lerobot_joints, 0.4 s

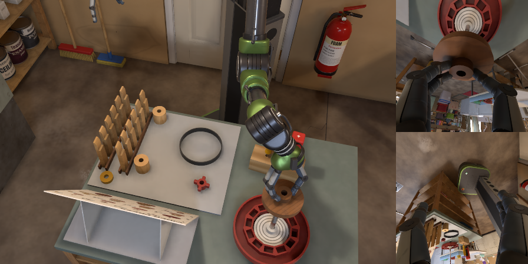R joints 40 0 115 36 -102 144, 389 -378 231, -19 25 -95, -96 -27 12, 126, tips 0 -75 146, 12 74 147, -12 74 147. L joints 57 21 94 -42 -101 -78, 331 741 286, 19 37 -91, -95 31 -7, 33, tips 0 25 144, 12 -26 146, -12 -25 146. Torso joints 837. Base. Camera 802 1046 1233, -32 -51 -80, -85 52 0
{"right_j1.pos": 39.6, "right_j2.pos": 0.0, "right_j3.pos": 114.5, "right_j4.pos": 36.4, "right_j5.pos": -102.4, "right_j6.pos": 143.7, "right_grip.pos": 100, "right_thumb_x.pos": 0.0, "right_thumb_y.pos": -74.9, "right_thumb_z.pos": 145.6, "right_index_x.pos": 11.5, "right_index_y.pos": 73.7, "right_index_z.pos": 146.7, "right_middle_x.pos": -11.5, "right_middle_y.pos": 73.7, "right_middle_z.pos": 146.7, "left_j1.pos": 56.6, "left_j2.pos": 21.2, "left_j3.pos": 94.0, "left_j4.pos": -41.7, "left_j5.pos": -100.5, "left_j6.pos": -78.3, "left_grip.pos": 26, "left_thumb_x.pos": 0.0, "left_thumb_y.pos": 25.2, "left_thumb_z.pos": 144.4, "left_index_x.pos": 11.5, "left_index_y.pos": -25.6, "left_index_z.pos": 146.1, "left_middle_x.pos": -11.5, "left_middle_y.pos": -24.6, "left_middle_z.pos": 146.1, "t1.pos": 837.2, "forward.pos": 0.0, "left.pos": 0.0, "turn_left.pos": 0.0}

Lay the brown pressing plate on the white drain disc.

{"right_j1.pos": 39.6, "right_j2.pos": 0.0, "right_j3.pos": 114.5, "right_j4.pos": 36.4, "right_j5.pos": -102.4, "right_j6.pos": 143.6, "right_grip.pos": 100, "right_thumb_x.pos": 0.0, "right_thumb_y.pos": -74.8, "right_thumb_z.pos": 145.6, "right_index_x.pos": 11.5, "right_index_y.pos": 73.6, "right_index_z.pos": 146.8, "right_middle_x.pos": -11.5, "right_middle_y.pos": 73.6, "right_middle_z.pos": 146.8, "left_j1.pos": 57.1, "left_j2.pos": 22.4, "left_j3.pos": 91.4, "left_j4.pos": -40.8, "left_j5.pos": -101.2, "left_j6.pos": -79.1, "left_grip.pos": 14, "left_thumb_x.pos": 0.0, "left_thumb_y.pos": 3.3, "left_thumb_z.pos": 136.4, "left_index_x.pos": 11.5, "left_index_y.pos": -8.0, "left_index_z.pos": 140.5, "left_middle_x.pos": -11.5, "left_middle_y.pos": -7.0, "left_middle_z.pos": 140.3, "t1.pos": 837.2, "forward.pos": 0.0, "left.pos": 0.1, "turn_left.pos": 0.0}
